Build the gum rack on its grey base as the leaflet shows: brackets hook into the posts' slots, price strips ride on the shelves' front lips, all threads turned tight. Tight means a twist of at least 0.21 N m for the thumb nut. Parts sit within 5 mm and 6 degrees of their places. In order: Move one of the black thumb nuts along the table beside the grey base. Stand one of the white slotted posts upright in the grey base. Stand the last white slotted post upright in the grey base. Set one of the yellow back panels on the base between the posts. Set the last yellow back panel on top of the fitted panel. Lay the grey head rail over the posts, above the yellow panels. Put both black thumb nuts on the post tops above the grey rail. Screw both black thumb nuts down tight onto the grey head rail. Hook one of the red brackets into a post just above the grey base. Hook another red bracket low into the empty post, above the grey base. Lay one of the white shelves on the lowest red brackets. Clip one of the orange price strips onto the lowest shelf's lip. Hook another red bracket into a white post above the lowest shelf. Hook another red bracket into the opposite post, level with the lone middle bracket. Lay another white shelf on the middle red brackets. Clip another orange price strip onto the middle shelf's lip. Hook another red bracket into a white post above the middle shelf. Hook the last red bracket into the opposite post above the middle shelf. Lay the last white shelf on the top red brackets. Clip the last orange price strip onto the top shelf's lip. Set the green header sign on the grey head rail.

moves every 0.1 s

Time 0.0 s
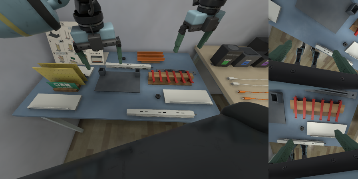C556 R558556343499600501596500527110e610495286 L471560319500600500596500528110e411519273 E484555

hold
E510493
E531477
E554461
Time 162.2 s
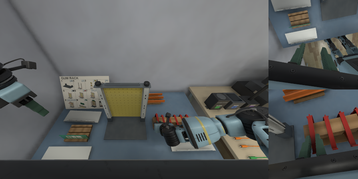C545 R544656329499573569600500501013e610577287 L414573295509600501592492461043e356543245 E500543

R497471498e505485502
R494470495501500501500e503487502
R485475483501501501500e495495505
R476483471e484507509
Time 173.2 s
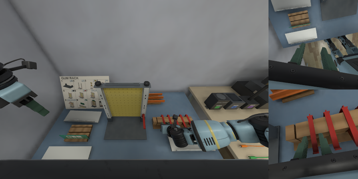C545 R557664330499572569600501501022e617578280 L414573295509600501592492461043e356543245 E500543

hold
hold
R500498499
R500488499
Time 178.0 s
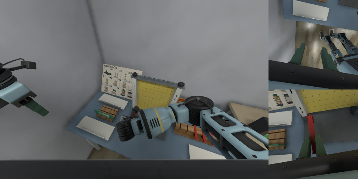C545 R499636324516576564597501474013e565580301 L414573295509600501592492461043e356543245 E500543

R480523529502507499500e469509495
R481519530503507499500e470507494
R487513526502505499500e477504496
R493508520
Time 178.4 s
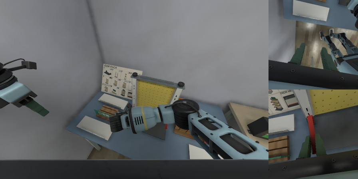C545 R492645337524573564593500464013e553583299 L414573295509600501592492461043e356543245 E500543

R497503512501501500500
R499501505
hold
hold
R502500503
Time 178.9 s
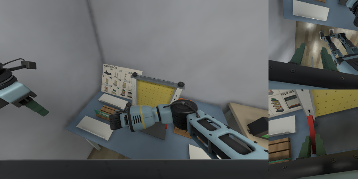C545 R491646339525573564593500464013e551584299 L414573295509600501592492461043e356543245 E500543

R503500505
R504500507
R504501507
R503500506
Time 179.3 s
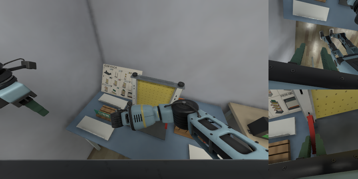C545 R492646342525573564593500464013e552583299 L414573295509600501592492461043e356543245 E500543

R501500504
hold
R499500503
hold
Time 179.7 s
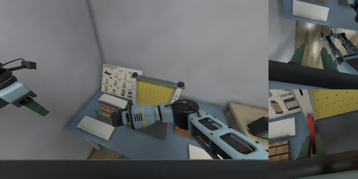C544 R492646343525573564593500464013e552583300 L414573295509600501592492461043e356543245 E500543

hold
R501500501
R501500501
hold
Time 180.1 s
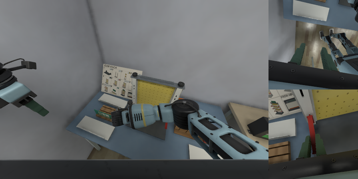C545 R493646344525573564593500464013e552583299 L414573295509600501592492461043e356543245 E500543

hold
hold
R501500502
R502500503
R502502503
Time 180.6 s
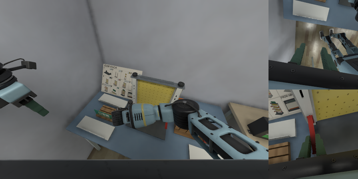C545 R493646344525573564593500464013e552583299 L414573295509600501592492461043e356543245 E500543

R500505502
R500506500
R500505500
R500503498
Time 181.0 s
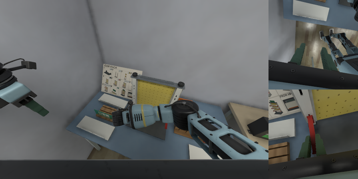C545 R493648345525573564593500464013e552584299 L414573295509600501592492461043e356543245 E500543

R499502498
R499501498
hold
hold
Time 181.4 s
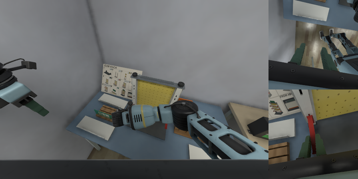C545 R493648345525572565593500464013e552584299 L414573295509600501592492461043e356543245 E500543

R499501498499499501519 L500500500500500500485
hold
hold
hold
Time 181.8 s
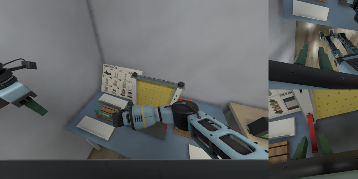C545 R493649344524573565593501464032e552585299 L414573295509600501592492461028e356543245 E500543

R499493498 L500505501500497499500
R498482494501501499500e499490505 L501514503499492498500
R501474489500501499500e505486507 L501523505497488498500
R509471483497500501500e517487507 L502530507496485497500
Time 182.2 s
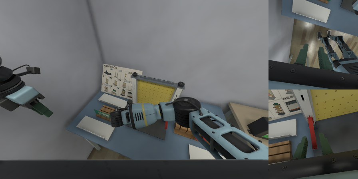C545 R493640340524573564593500464032e553581301 L415581297511599499596489474028e356545244 E500543

R520479477494500503500e530491505 L503532508497483496500
R530492471492499503500e539498502 L503532508496483497500
R535504466491499504500e543504498 L502532508496483497500
R535511464491499504500 L502532509496483497500
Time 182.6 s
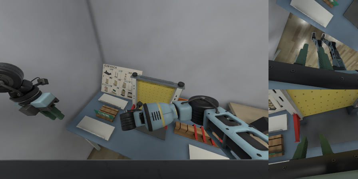C545 R506637327519581556594502466032e569579301 L415595300517599497599483500028e356548244 E500543

R534515463491499504500 L502532509496483497500
R532519462491498505500 L503532508495483497500
R531521463492498505500e540508485 L502532508495483497500
R530521464492498505500e538506483 L502532509495483497500
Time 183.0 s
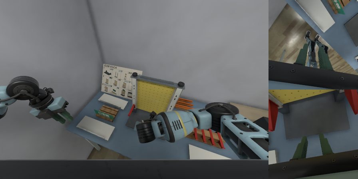C545 R519646312511588546595505468032e587584296 L416609304522597494594480527028e356551247 E500543

R530521463492498505500e539507480 L502532509495483498500
R529521463493498506500e539506477 L502532508494483498500
R529521464493498506500e539504475 L502532508494483498500
R529519465493497506500e539501473 L502531509494483498500
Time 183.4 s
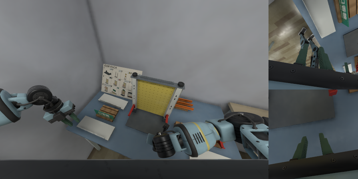C545 R532655296502593537595510471032e604586286 L417623308527596492583481552028e358555251 E500543

R526516468494497505500e535499475 L502532508494484498500
R521511474495498504500e528497478 L502532508494484498500
R514506483497499503500e519496485 L502532508494484498500
R506503493 L502532507493483498500
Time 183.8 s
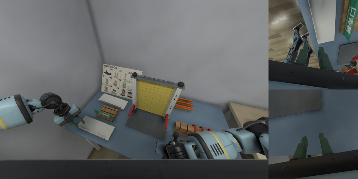C545 R540659287496595531595513473032e616585277 L418636311531594490570485570028e360560256 E500543

L502533506493483499500
R500500501 L502532507493484499500
L501532506492485499500
L501532505492485499500
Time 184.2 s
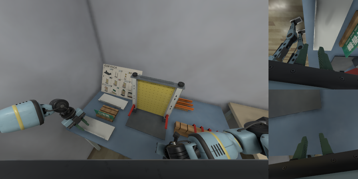C545 R540659286496595531595514473032e616585277 L419652314536592486548494588028e364566261 E500543

L502529503493486499500e508511510
L501523501495488499500
L500515501497492500500
hold
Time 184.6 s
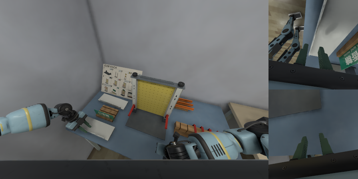C545 R540659286496595531595513473032e616585277 L419660314539591485534500594028e367570264 E500543

L500501500
hold
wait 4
R501501500
hold
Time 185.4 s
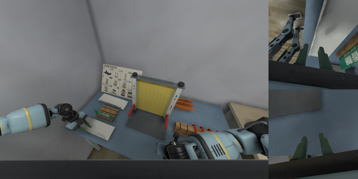C545 R541659286496595531595513473032e616585277 L419660314539591485534500594028e367570264 E500543

hold
hold
L500508500
L500516500
L500523500
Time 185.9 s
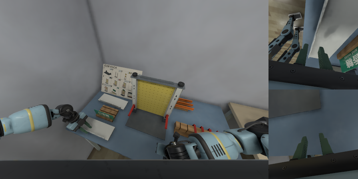C545 R541659286496595531595513473032e616585277 L419664314539591485534501594028e368572265 E500543

L500524501
L500521500
L500514500
L500507500
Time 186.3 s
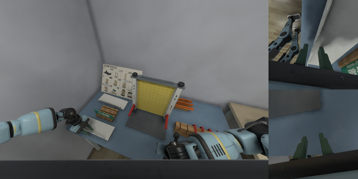C545 R541659286496595531595513473032e616585276 L419672314539591485534500594028e371577266 E500543

hold
hold
hold
L500500500500500500472
hold
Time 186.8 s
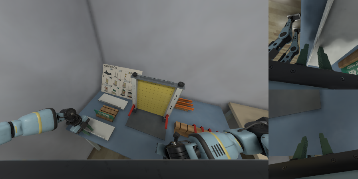C545 R541659286496595531595513473032e616585276 L419673314539591485534500594018e371577267 E500543

hold
hold
R505496504498500501500 L500493500
R516491510496499502500 L500482500
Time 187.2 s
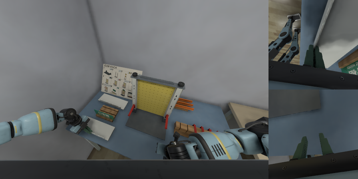C545 R541659287495595530595513473032e618584276 L419672314539591485534501594003e371577266 E500543

R527485516495499503500 L505470501
R535481519494499503500 L515462501
R538480521493499504500 L526459501500500499500
R540481522492499504500 L535460501e500486508
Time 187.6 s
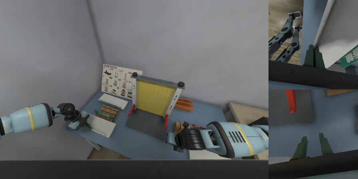C545 R555651295490597522595516473032e631570268 L425657315539591485534500594003e368570265 E500543

R540482523493499503500 L540462501e504488512
R540482523494499503500 L543464502e508491515
R540483524494498503500 L544465502e511492518
R540485525494497503500 L545466502500501499500
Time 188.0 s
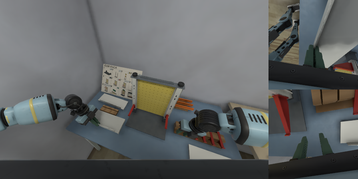C545 R573643305485598512595518473032e639559257 L443642316539591485534501594003e371566272 E500543

R539486527495497502500 L545466502
R538486530495497501500 L546466502
R536485531495497501500 L546467502
R534484533496497501500 L546468502
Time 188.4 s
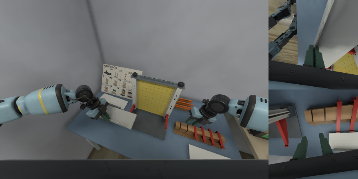C545 R587637316482598505595519476032e640555256 L461629316539591485535501594003e379563282 E500543

R532482534497496501500e494493515 L546468503e527489527
R530479534497496501500 L546469502e530487527
R529477533497496500500 L546469503e532487525
R528476532497496499500 L547469503e535487523
